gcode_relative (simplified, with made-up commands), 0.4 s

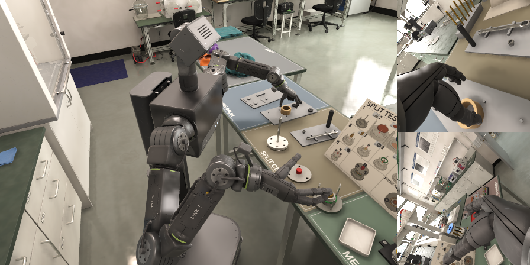R 476 -271 409, 69 73 4, 71 -65 -27, 81, tips 13 -10 103, 18 89 104, 3 90 105, -11 90 102, -24 88 86. L 356 565 74, 0 -1 -100, -99 -17 0, 68, tips 13 1 104, 20 -79 105, 6 -80 105, -8 -34 55, -18 -33 50. Base. Camera 434 -729 852, -36 72 -60, 92 39 -8

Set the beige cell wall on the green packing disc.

T1 G91 G1 X0.1 Y0.4 Z0.0
T2 G91 G1 X-5.8 Y16.9 Z-0.9 A0.0 B0.0 C0.0 S68.2
